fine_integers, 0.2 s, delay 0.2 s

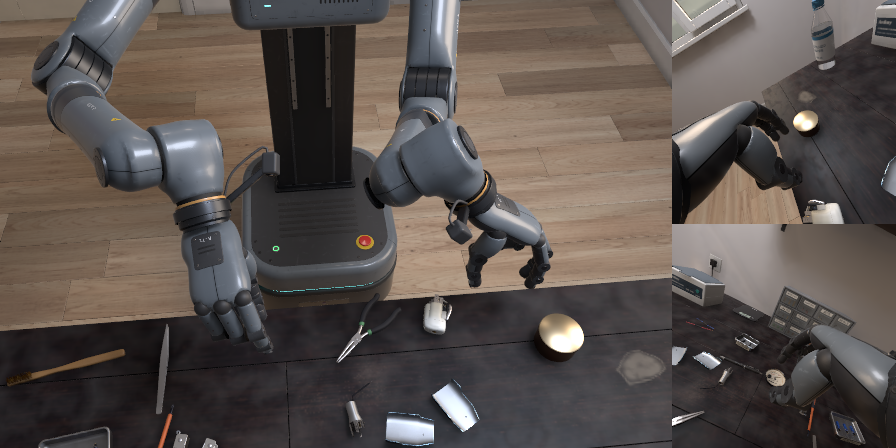R 733 -106 161, 27 25 -93, 96 -1 28, 23, tips 17 19 123, 26 74 125, 6 44 75, -13 40 67. L 653 225 104, 20 -2 -98, 1 -100 2, 58, tips 17 -10 124, 27 -84 125, 6 -84 125, -13 -40 67. Camera 1082 -44 806, -61 6 -79, 9 100 0
73322,-10590,16126,21355,21970,5917,2275,1691,1939,12327,2596,7359,12471,560,4369,7484,-1312,4044,6662,65289,22453,10414,31051,125,3075,5780,1697,-965,12357,2693,-8392,12481,560,-8397,12488,-1309,-4014,6687

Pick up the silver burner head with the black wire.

74287,-8262,14831,17478,22966,5808,1742,1689,2443,12257,2568,6672,12390,560,4373,7369,-1313,4045,6552,65287,22472,10407,31048,121,3073,5810,1704,-942,12356,2670,-8448,12489,560,-8437,12512,-1314,-4035,6725
